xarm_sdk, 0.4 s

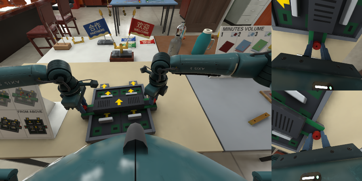R 417 -87 56, 0 0 -100, 78 -63 0, 27. L 373 239 55, -1 0 -100, -100 -6 0, 26. Base. Head 0 49. Camera 107 0 477, 66 0 -75, 0 -100 0
right.set_servo_cartesian([417.4, -87.5, 55.6, -180.0, 0.1, 51.1])
right.set_gripper_position(208)
left.set_servo_cartesian([372.8, 239.2, 55.2, 179.7, 0.2, -86.6])
left.set_gripper_position(200)
base.move(0.0, 0.0, 0.0)
head.move(-0.1, 48.6)

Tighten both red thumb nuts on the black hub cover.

right.set_servo_cartesian([418.4, -87.5, 55.6, -180.0, 0.1, 1.5])
right.set_gripper_position(0)
left.set_servo_cartesian([373.7, 240.1, 55.2, 179.4, -0.1, -136.2])
left.set_gripper_position(0)
base.move(0.0, 0.1, 0.0)
